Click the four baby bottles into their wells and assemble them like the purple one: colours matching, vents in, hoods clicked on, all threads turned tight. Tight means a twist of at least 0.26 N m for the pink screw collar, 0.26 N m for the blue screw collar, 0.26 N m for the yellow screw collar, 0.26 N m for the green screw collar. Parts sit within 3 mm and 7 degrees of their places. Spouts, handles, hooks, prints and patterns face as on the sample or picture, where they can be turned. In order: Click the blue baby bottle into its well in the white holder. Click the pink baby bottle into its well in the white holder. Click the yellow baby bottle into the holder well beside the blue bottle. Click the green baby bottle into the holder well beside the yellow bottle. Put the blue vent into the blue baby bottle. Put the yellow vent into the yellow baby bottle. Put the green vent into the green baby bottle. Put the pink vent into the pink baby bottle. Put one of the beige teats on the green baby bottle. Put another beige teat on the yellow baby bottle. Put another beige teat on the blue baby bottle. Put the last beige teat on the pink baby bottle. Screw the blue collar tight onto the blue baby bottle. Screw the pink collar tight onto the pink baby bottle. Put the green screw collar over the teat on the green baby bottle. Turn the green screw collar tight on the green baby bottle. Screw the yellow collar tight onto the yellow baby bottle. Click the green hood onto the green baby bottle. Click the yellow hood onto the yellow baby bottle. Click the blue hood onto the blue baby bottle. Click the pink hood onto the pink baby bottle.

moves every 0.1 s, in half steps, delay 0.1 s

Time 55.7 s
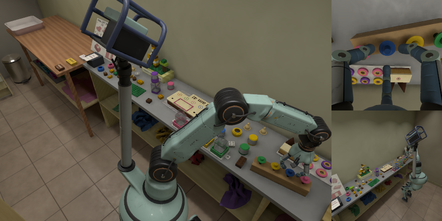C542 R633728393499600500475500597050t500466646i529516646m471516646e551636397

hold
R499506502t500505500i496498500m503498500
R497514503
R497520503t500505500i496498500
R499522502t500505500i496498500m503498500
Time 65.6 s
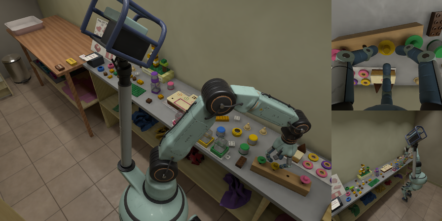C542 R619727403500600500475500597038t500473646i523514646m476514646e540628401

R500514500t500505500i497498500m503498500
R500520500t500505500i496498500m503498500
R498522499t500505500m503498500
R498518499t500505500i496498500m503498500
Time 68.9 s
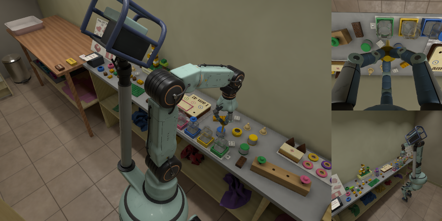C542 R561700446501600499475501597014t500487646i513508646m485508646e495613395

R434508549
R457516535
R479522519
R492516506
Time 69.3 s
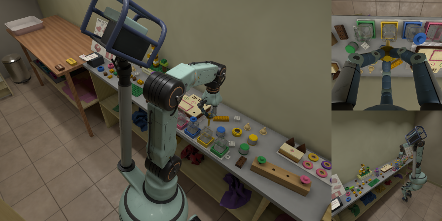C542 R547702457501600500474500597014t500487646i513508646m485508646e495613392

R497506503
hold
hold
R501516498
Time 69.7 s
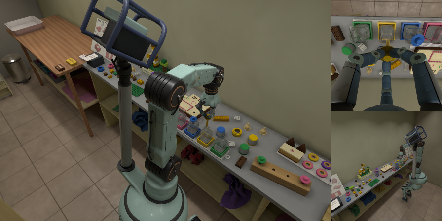C542 R546704458500600500475500597014t500487646i513508646m485508646e496613392

R501534496
R501552496
R501566498
R500562500
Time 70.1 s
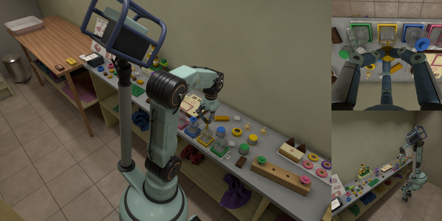C542 R546713457500600500475500597014t500487646i513508646m485508646e497613394

R500550500
R500534500
R500524500
R500512500
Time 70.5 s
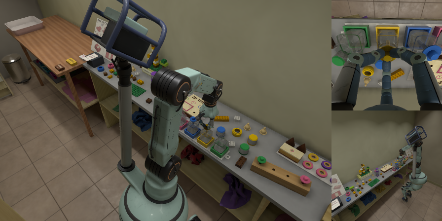C542 R546723457500600500475500597014t500487646i513507646m485508646e501614398

hold
Ri491495495m511490493
hold
Rt500507497i493496496m508493495
Rt500502499i498499499m503498499
R500500500t500499500i501500500m499501500
Rt500497500i503501500m497502500
R500498500t500495500i504502500m496502500
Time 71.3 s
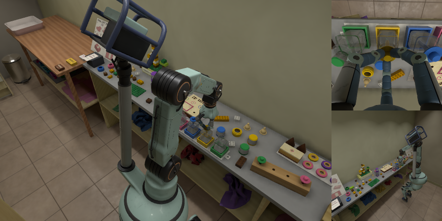C542 R546723457500600500475500597015t500487646i514508646m485509646e501614399

R500484500t500485500i511506500m489506500
R505470497i508505500m492504500
R520466486t500492500m496502500
R539470470
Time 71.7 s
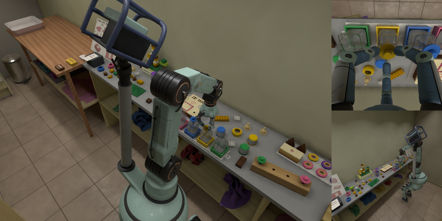C542 R547720457500600500474500597037t500474646i522513646m476513646e500614397

R562484455
R578498443
R583508439
R586512436
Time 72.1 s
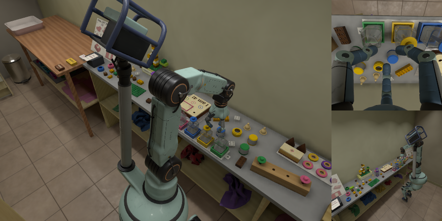C542 R559716447499600501475499597040t500472646i524514646m476514646e499614398

R586512436
R586512436
R589512436
R586514436
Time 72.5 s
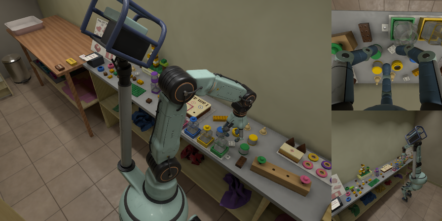C542 R577718433499600501475499597040t500472646i524514646m476514646e507615402

R586514436
R586514436
R578520443
R564526452
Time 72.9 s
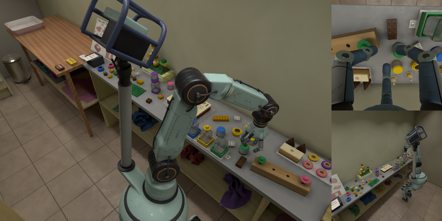C542 R594721421499600501475499597039t500472646i524514646m476514646e520619404

R544528470
R522526487
R507516495
R501506498
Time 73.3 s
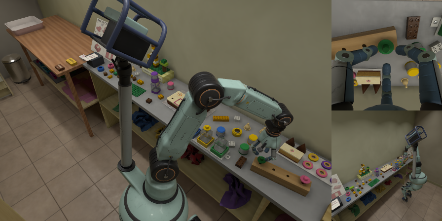C542 R606727412499600500475500597039t500472646i524514646m476514646e530623404

hold
hold
R500506500t500505500i497498500m504498500
R500514500
R500518500t500505500
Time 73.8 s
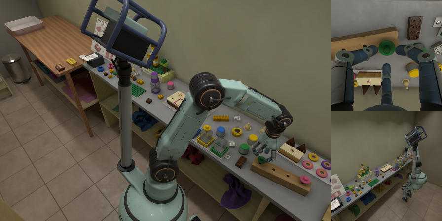C542 R606728412500600500475500597038t500473646i523513646m477513646e531623404

R500520500t500505500i497498500m504498500
R500518500t500504500i497498500
R498514499t500504500i497498500m504498500
R498510499t500504500i497498500m504498500
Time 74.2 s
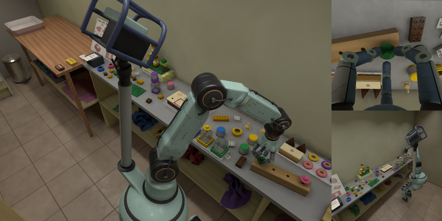C542 R606732412500600500475500597027t500480646i520511646m481511646e532624404

R500506500t500504500i497498500m504498500
Rt500504500i497498500m504498500
Rt500499500i497498500m499500500
Ri496498501
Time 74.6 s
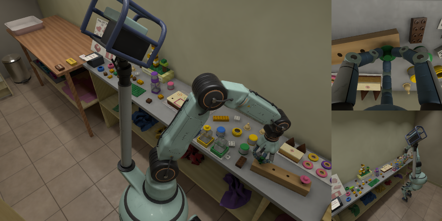C542 R606733412500600500475500597019t500484647i516509646m485509647e533625404

hold
R500498500t500501500i499500500m501500500
R500486500t500505498i496498497m506497497
R500470500t500509497i492496495m511494495
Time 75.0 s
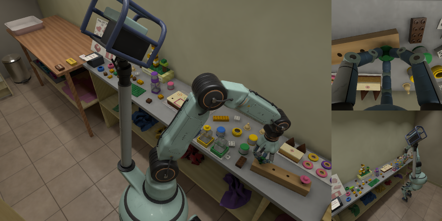C542 R606733412500600500475500597018t500482647i513507647m483509647e533625404

R500448500t500510496i489494494m512493494
R500432500
R496422502t500508496
R490426505i491495495
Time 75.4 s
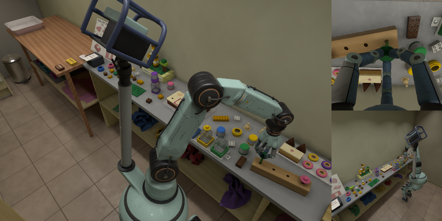C542 R606722412500600500475500597014t500485646i512506645m486509646e528622403

R470436519
R447450534
R430464545
R420474550
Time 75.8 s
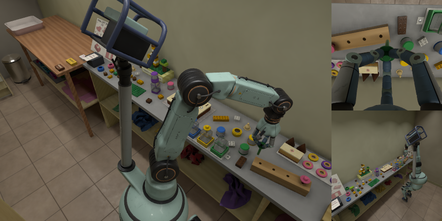C542 R600708416500600500475500597014t500485646i512506645m486509646e518618403

R415478554
R415480554
R418482553
R418484553
